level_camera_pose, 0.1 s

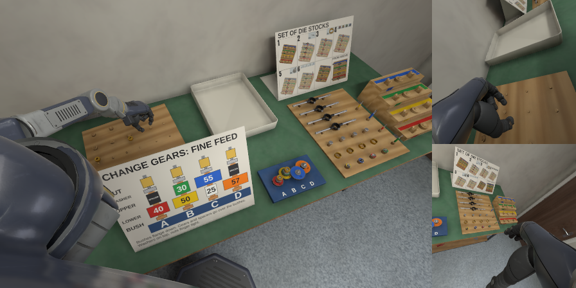R 527 287 134, 0 100 0, 40 0 92, 96, tips 15 -12 123, 21 106 124, 4 106 125, -13 107 122, -28 104 102. L -272 636 520, 0 100 0, -59 0 -81, 14, tips 15 -26 124, 15 -67 126, 6 -43 74, -9 -41 66, -21 -39 59. Base. Head 24 56. Camera 738, 0 83 56, 100 0 0
R632572284500600500540500592096t500500500i500500500m500500500r500500500l500500500 L432659380500600500441500419014t500500500i500500500m500500500r500500500l500500500 B500500500 E500500

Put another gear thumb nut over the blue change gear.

R632572283500600500540500592096 L420664380500600500444500417014t500499500
